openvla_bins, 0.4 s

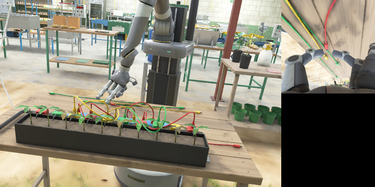R -150 23 1411, -32 87 36, -49 18 -85, 24, tips 0 -25 158, 30 125 157, 0 23 160, -30 125 157. Base. Camera 572, 9 -94 -34

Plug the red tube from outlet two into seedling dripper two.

127 134 130 128 128 128 41 128 128 128 128 128 128 128 128 128 128 128 128 128 128 128
